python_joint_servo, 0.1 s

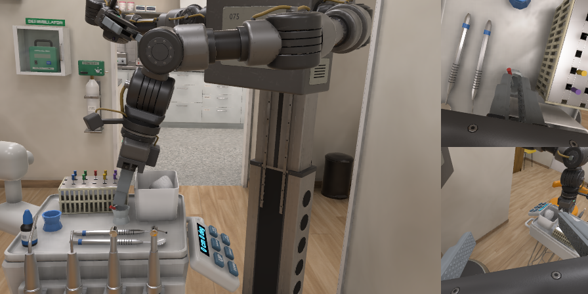R joints 19 85 -1 136 -35 40 -115, 353 -248 341, 9 93 -35, 95 3 32, 110. L joints 84 11 -92 61 -68 -6 -83, 670 89 51, 21 -18 -96, -66 -75 0, 11. Torso joints 886. Camera 1110 667 346, -76 -59 -26, -62 78 4
right.servo_j([0.332, 1.485, -0.022, 2.377, -0.608, 0.691, -2.007])
right.gripper.move(0.110)
left.servo_j([1.460, 0.198, -1.601, 1.067, -1.193, -0.107, -1.446])
left.gripper.move(0.011)
torso.move(0.886)

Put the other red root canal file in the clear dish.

right.servo_j([0.327, 1.487, -0.019, 2.377, -0.605, 0.691, -2.007])
left.servo_j([1.471, 0.204, -1.595, 1.084, -1.207, -0.107, -1.434])
